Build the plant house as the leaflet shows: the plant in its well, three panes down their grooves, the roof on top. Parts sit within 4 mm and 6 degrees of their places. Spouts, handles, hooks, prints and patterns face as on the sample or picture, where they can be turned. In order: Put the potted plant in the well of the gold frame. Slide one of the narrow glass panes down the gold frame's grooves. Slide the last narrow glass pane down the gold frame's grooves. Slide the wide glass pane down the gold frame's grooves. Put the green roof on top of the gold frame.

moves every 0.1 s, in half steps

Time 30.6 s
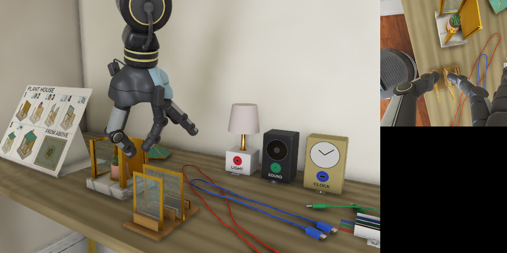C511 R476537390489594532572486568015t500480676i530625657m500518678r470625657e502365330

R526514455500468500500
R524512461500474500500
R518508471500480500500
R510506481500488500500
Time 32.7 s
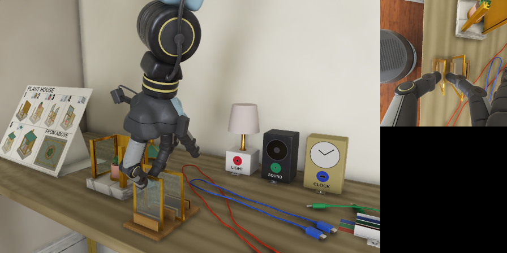C511 R481549381483594528555485582008t500483676i530625657m500514678r470625657e508375325

Rt500504500m500496500
Rt500504500m500496500
Rt500504500m500496500
Rt500504500m500496500
Rt500502499m500497499
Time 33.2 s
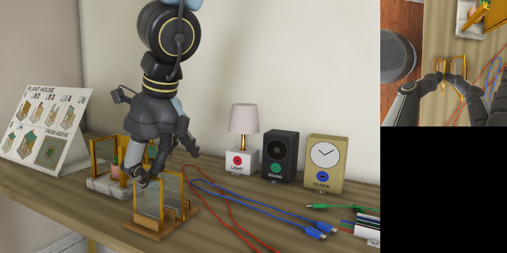C511 R481549381483594528555485582000t500487676i530625657m500511678r470625657e508375325

Rt500506497i500496503m500489495r500496503
Rt500511494i500493506m500481490r500493506
Rt500513494i500493506m500480490r500493506
Rt500513494i500492506m500480490r500492506
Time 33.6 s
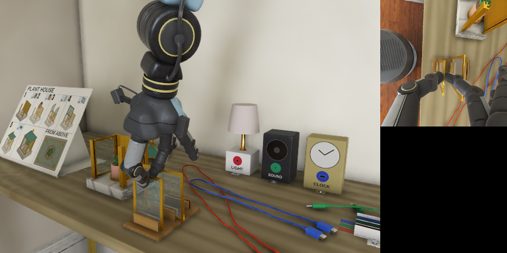C511 R481549381483594528555485582000t500488675i530618662m500509677r470618662e508375325

R500490500i500492506r500492506
R500474500i500492506r500492506
R500454502i500492505r500492505
R501434504500504500500i500492505r500492505
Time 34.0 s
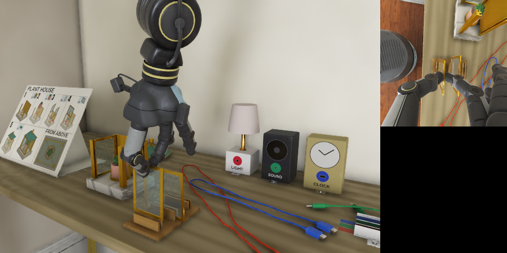C511 R481544381483594528555485582000t500489675i530610669m500509677r470610669e507370324

R500418510500514500500i500492505r500492505
R501408520500526502500i500492504r500492505
R500404527500532502500
R503402528500534500500
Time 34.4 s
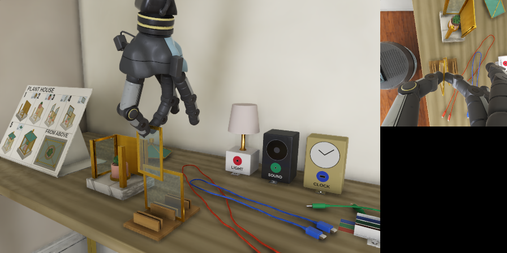C511 R482522385489594532570485569000t500489675i530599674m500509677r470600675e498352322

R501406531500536500500i500495502r500499500
R499412531500536502500
R497422532500536502500
R495432532500536500500r500498501
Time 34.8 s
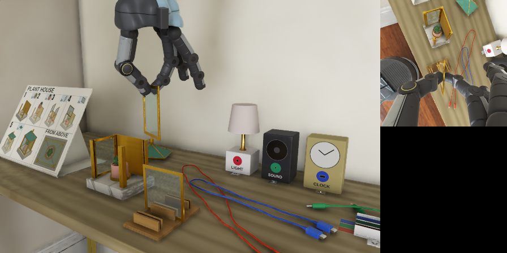C511 R482503392497594534587485547000t500489675i530595676m500509677r470599675e483334323

R494440534498534500500
R491448533499534502500
R490458535500536500500
R489468533500536500500
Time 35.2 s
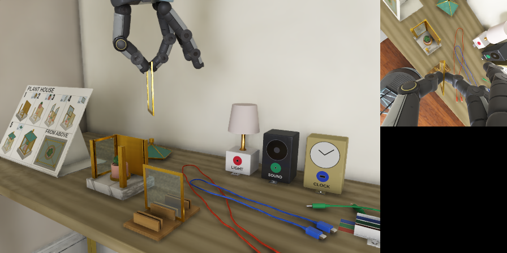C511 R480493399506594533597486522000t500489675i530595676m500509677r470597676e468323330

R486476536500534500500
R482486537500536500500
R482496537500536500500
R480504538498536500500e435502565
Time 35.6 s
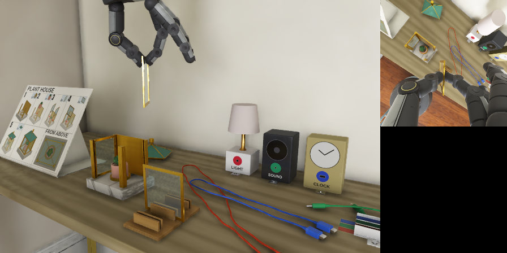C511 R477490406513594532599487499000t500489675i530595676m500509677r470597676e454320341

R479512540498534499500e436510569
R475522543500538498500e436518577
R471534544500538500500e443528579
R473542541500536500500e450536576
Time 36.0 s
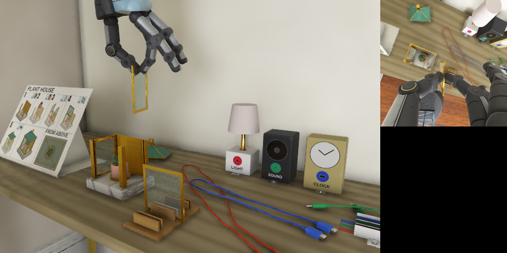C511 R472496416521594526594488469000t500489675i530595676m500509677r470597676e442323356

R474546539498534499500e452542575
R472546539500534498500e455544570
R475544535500530500500e465542560
R480536527500522500500
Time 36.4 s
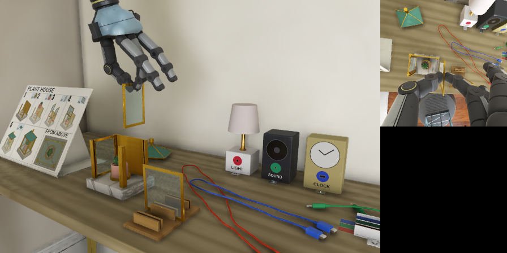C511 R466506424526594520584488448000t500489675i530595676m500509677r470597676e432332371

R490530517500514500500
R494532508500508500500
R497530505
R499524502
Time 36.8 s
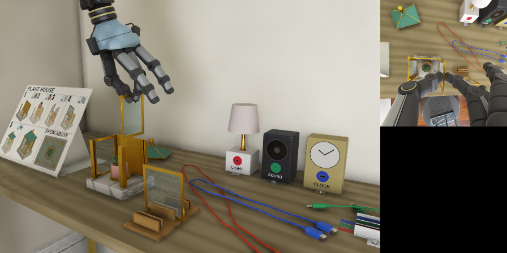C511 R465513426527594518581488443000t500489675i530595676m500509677r470597676e432339377

R500514500
hold
hold
hold
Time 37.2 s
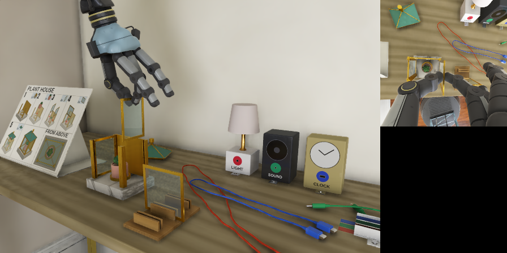C511 R465514426527594518581488443000t500489675i530595676m500509677r470597676e434340377

R500502500500502500500
R500506500
R499510502500502500500
R500510502
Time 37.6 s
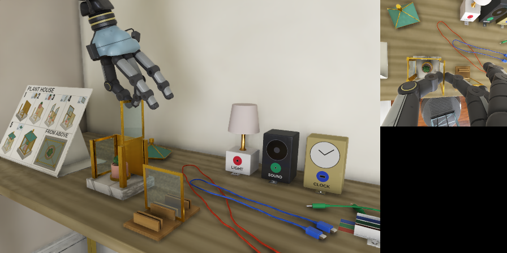C511 R465516426527594518581488442000t500489675i530595676m500509677r470597676e434341378

R500510500
R500510500
R500510500
R500506500
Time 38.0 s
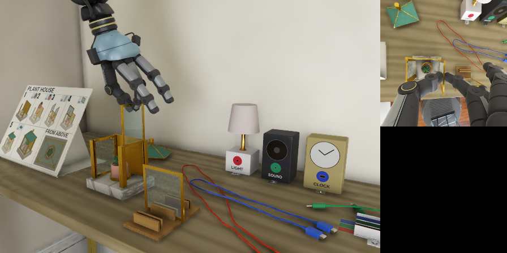C511 R465518426528594518580488442000t500489675i530595676m500509677r470597676e436343379

hold
hold
R500516500
R500534500
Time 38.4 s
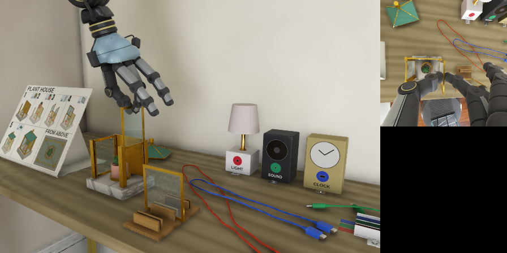C511 R465521426527594518581488442000t500489675i530595676m500509677r470597676e437345380

R500554500
R501564498
R500568498
R500564500
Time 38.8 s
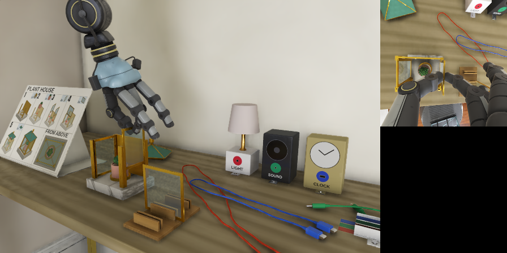C511 R465535426528594518581487442000t500489675i530595676m500509677r470597676e446356384

R500554500
R498542500
R500530500
R500520498
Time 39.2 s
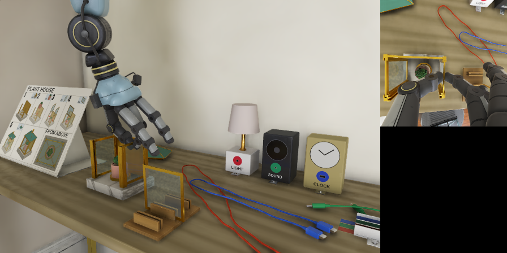C511 R465543426528594518581487442000t500489675i530595676m500509677r470597676e451366386

R500508500
R500502500
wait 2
Rt500506497m500490496
R500500500t500499500m500499500
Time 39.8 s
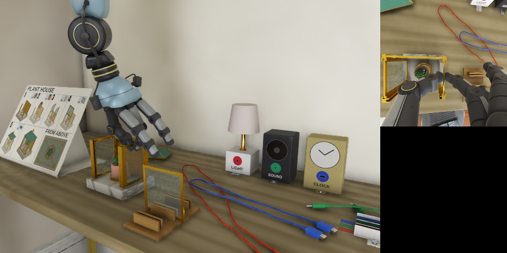C511 R465544426528594518581488442000t500488675i530595676m500509677r470597676e452367386

Rm500501500
R500500500
Rt500499500m500501500
hold
Rt500495500m500504500
Rm500504499
Ri500502499r500502499
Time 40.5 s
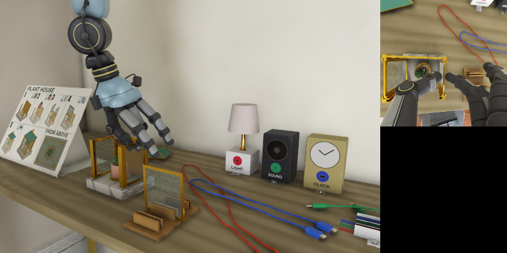C511 R465544426528594518581488442008t500483675i530595676m500514677r470597676e452367386

R500494500i500515492m500502500r500514492
R500478500t500498500i500517491m500503501r500517490
R501466498500502500500t500498500i500516490m500503501r500516490
R503466495500506500500t500498501i500515489r500514490
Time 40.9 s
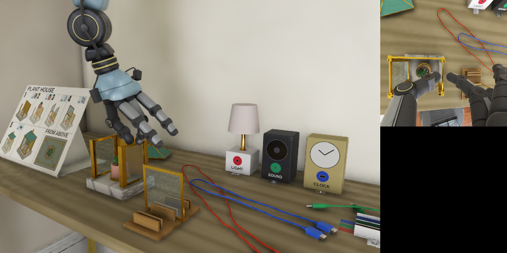C511 R465539426528594518580488441013t500481675i530612667m500517678r470614666e451363385

R504476491500510500500i500513490r500511491
R509486487500516500500i500509493r500508493
R514492480500524500500i500506496r500504496
R516492473500530500500r500505496
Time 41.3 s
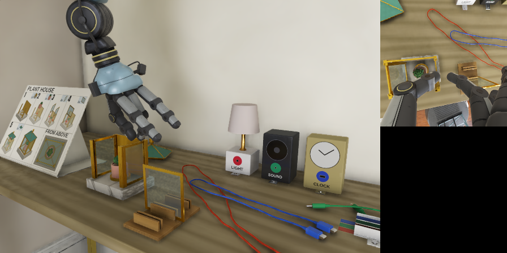C511 R467536422530594514570488430014t500480676i530624658m500517678r470620661e449359384

R518492471502534500500
R520494471502536500500
R522496470500536500500
R520496471500536500500
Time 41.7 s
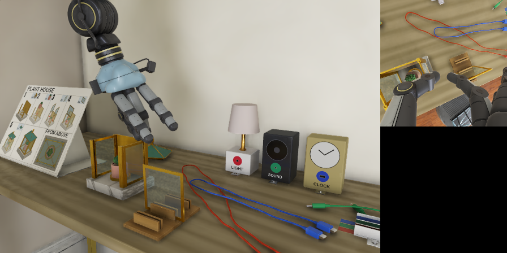C511 R471535417532594508552489415014t500480676i530625657m500517678r470625657e449358383

R518498471500536500500
R520500471500538500500
R520500471500536500500
R518502471500536500500
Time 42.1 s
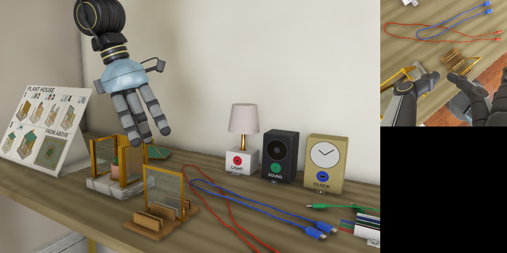C511 R476535409533594498523490403014t500480676i530625657m500518678r470625657e452358381

R518504473500536500500
R518504473500536500500
R518506473502536500500
R518508473502536500500
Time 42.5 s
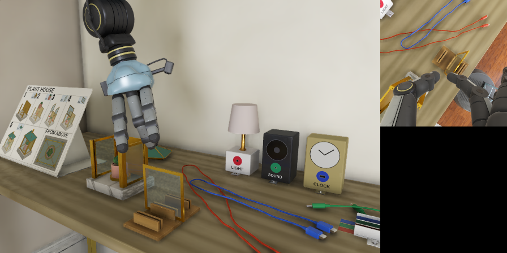C511 R480536403532594490496491400014t500480676i530625657m500518678r470625657e456359380

R518510473500536500500
R516510473500536500500
R516512473500536500500
R518514473502536500500
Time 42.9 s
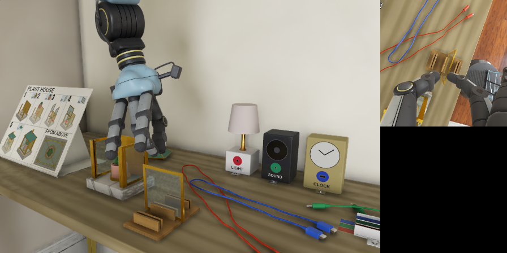C511 R483538397528594482468492405014t500480676i530625657m500518678r470625657e462362378

R517514475502534500500
R517512475500532500500
R514512480500528500500
R509508486500520500500
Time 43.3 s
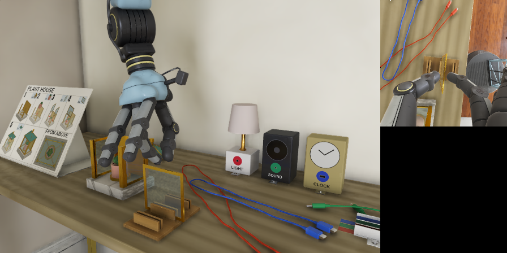C511 R487541392523595477448493415014t500480676i530625657m500517678r470625657e467365375

R504504493500512500500
R501502498
hold
hold
R500510498500500502500
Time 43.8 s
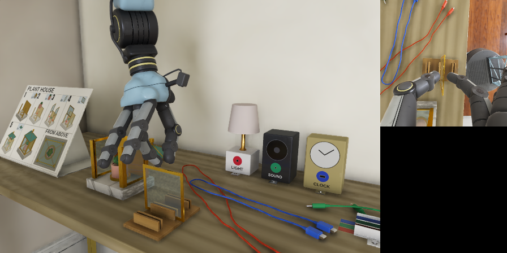C511 R487542392523595477445492417014t500480676i530625657m500518678r470625657e468366375

R498520499
R500528498
R498528500
R500524500
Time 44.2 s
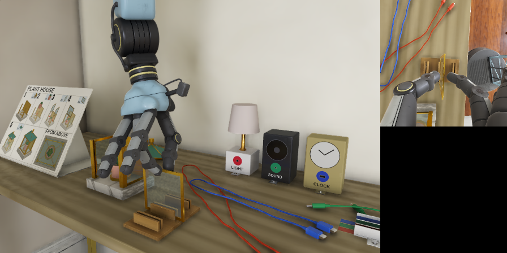C511 R487546391522595477445492417014t500480676i530625657m500518678r470625657e469370377

R500520500
R500512498
R500504500
hold
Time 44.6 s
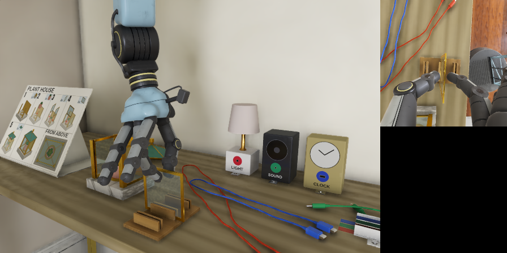C511 R487550391522595477445492417014t500480676i530625657m500518678r470625657e469373378

Rt500502500m500499501
Rt500506500m500496501
hold
Rt500506500m500494500
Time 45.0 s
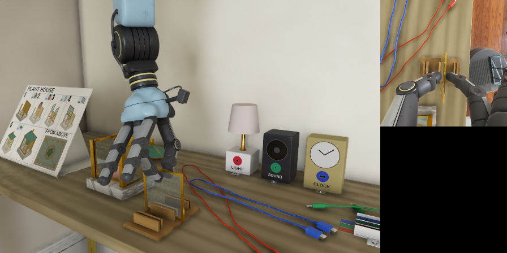C511 R487550391522595477445492417007t500484676i530625657m500514679r470625657e469373378

Rt500506500m500494500
Rt500506500m500494500
Rt500502499m500496498r500499500
Rt500506497i500496503m500489495r500496503
Rt500511494i500493506m500481490r500493506
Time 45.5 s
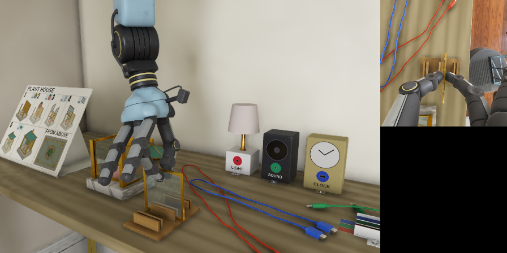C511 R487550391522595477445492417000t500488676i530624658m500510678r470623658e469373378

Rt500514493i500493506m500478489r500492506
Ri500492506r500492506
R500496500i500492506r500492506
R500484500i500492506r500492505
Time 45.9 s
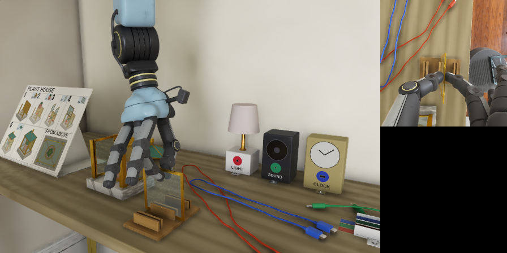C511 R487550392522595477445492417000t500489675i530614665m500509678r470614665e469373378

R500468500i500492505r500492505
R498450500i500492505r500492505
R495436503i500492505r500492505
R486430510i500492505r500492504
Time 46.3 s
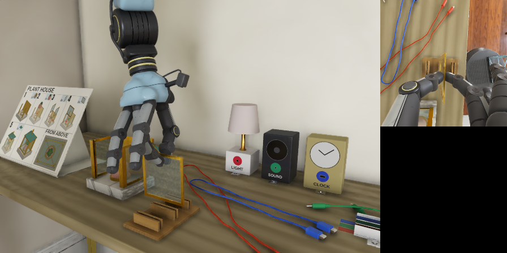C511 R486540392522595477445492417000t500489675i530605671m500509678r470605671e469364374

R473430515i500493504r500492504
R461428526498502500500i500496502r500493504
R451426534
R445430544499502502500i500499500r500497502
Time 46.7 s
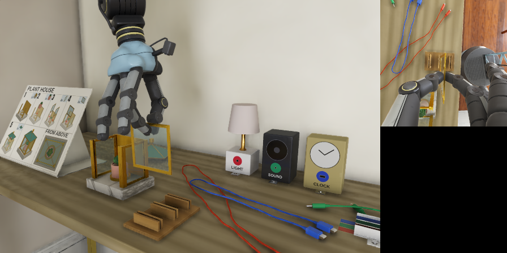C511 R478524397522595476444492417000t500489675i530599675m500509678r470596676e464352369

R440438549499502502500
R435450557498502500500i500498501
R432462561498502500500i500497501
R430472568
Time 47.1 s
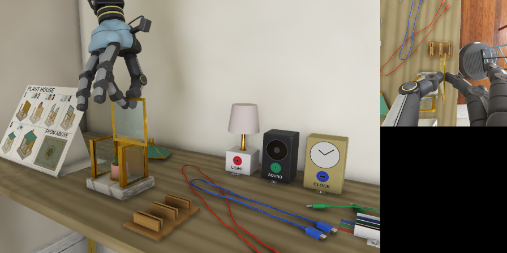C511 R464513409521595475443491418000t500489675i530597676m500509678r470595676e457347370

R432482568499502502500
R439490562e467514533
R447494554e468512528
R460498538
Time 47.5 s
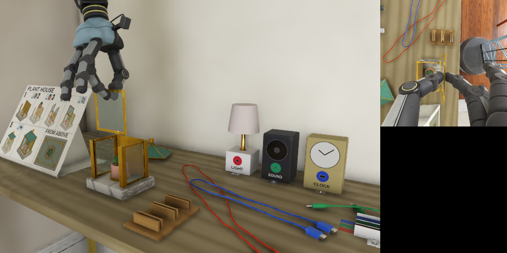C511 R450510422519595474443490419000t500489675i530595676m500509678r470595676e450349376

R475506524
R489514513500502500500
R493522506
R497520503
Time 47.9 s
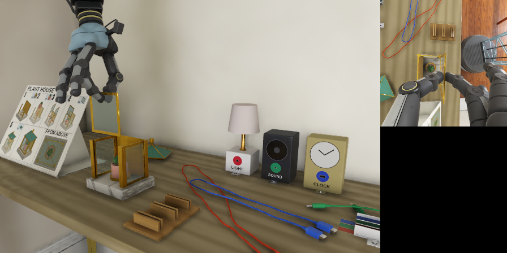C511 R447513426519595474442489419000t500489675i530595676m500509678r470595676e448353380

R500516500
R501508498
hold
R500498500
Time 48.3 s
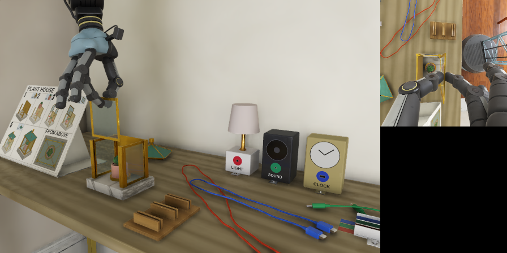C511 R446516426519595474442490419000t500489675i530595676m500509678r470595676e449354381

hold
hold
R500504500
R500508500
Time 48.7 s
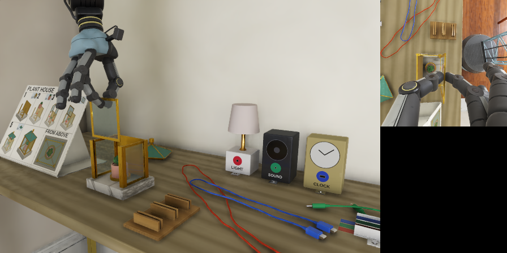C511 R447516426519595474442490419000t500489675i530595676m500509678r470595676e449355381

R502510501499498502500
R502510501
R500510500
R500510498
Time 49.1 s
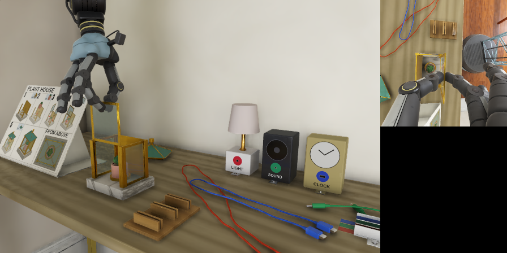C511 R447519426518595473443488419000t500489675i530595676m500509678r470595676e450357382

R500510500
R500506500
hold
hold
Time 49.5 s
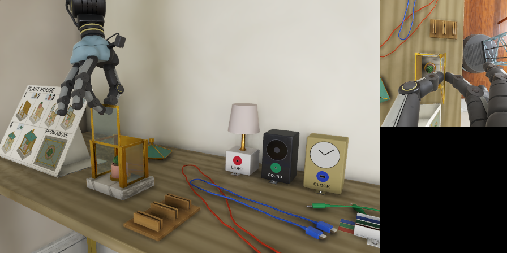C511 R447520426519595473443488419000t500489675i530595676m500509678r470595676e450358383

hold
hold
R500516500
R500534500
R500552500
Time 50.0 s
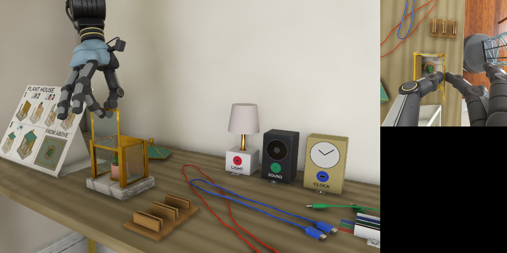C511 R447522426519595474443488419000t500489675i530595676m500509678r470595676e450361384

R498562500
R500568498
R500566500
R500556498
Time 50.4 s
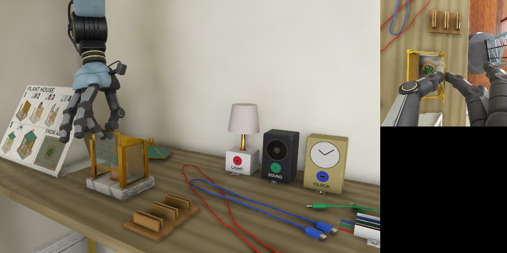C511 R447538426518595473443488419000t500489675i530595676m500509678r470595676e450372390

R500542498
R500528500
R500518500
R500510500
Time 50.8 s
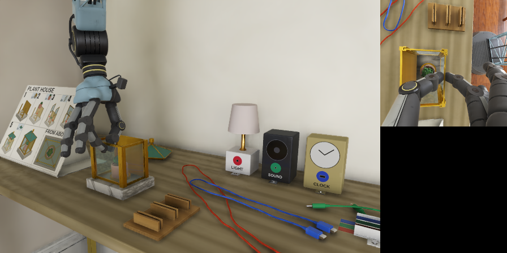C511 R447545426519595473443488419000t500489675i530595676m500509678r470595676e450378392

hold
hold
Rt500510496m500484493
Rt500503499m500494498
R500498498t500499500m500501500
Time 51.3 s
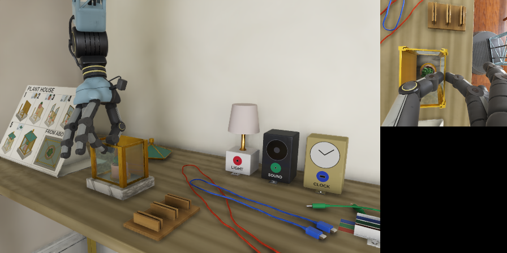C511 R447545426519595474443489419000t500489675i530595676m500510678r470595676e450378392

hold
R500500500t500499500
Rm500500499
Rt500497499m500502499
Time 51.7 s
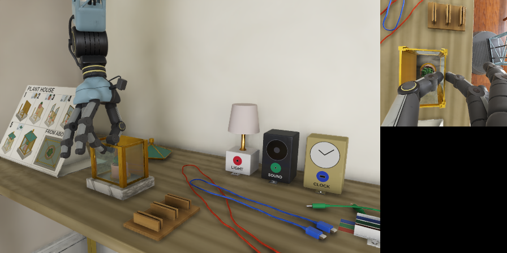C511 R447545426519595474443489419001t500487676i530595676m500512678r470595676e450378392

Rt500493500i500510495m500506500r500510495
Rt500493500i500517491m500506500r500517491
R500494500t500497500i500517490m500503500r500522486
R500478500t500496500i500516489m500503500r500518487
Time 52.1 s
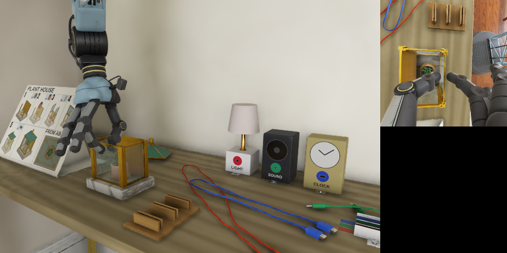C511 R447545426519595474443489419012t500481676i530609669m500517678r470610669e450378392

R500458502500498500500t500494500i500514489m500506500r500512491
R502434508500488498500t500490500i500511491m500509500r500508493
R504418516501478498500t500489500i500507494m500511500r500505496
R504412524502472500500
